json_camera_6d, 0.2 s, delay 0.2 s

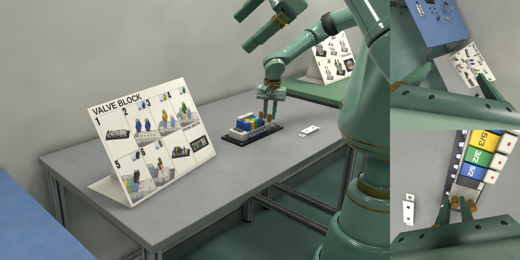R 304 -59 1600, -1 92 39, -95 -12 28, 22. L 99 -197 771, -69 56 47, -5 -68 73, 110. Base. Camera 624, 0 -92 -38
{"right": {"position": [0.304, -0.059, 1.600], "rotation": [-0.304, 0.367, -0.879, -0.953, -0.125, 0.277], "gripper": 0.022}, "left": {"position": [0.099, -0.197, 0.771], "rotation": [-0.725, -0.478, -0.496, -0.054, -0.679, 0.732], "gripper": 0.110}, "base": [0.000, 0.000, 0.000]}

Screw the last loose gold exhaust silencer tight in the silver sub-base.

{"right": {"position": [0.304, -0.059, 1.600], "rotation": [0.516, 0.332, -0.790, -0.856, 0.195, -0.478], "gripper": 0.022}, "left": {"position": [0.099, -0.197, 0.771], "rotation": [-0.725, -0.478, -0.496, -0.054, -0.679, 0.732], "gripper": 0.110}, "base": [0.000, 0.000, 0.000]}
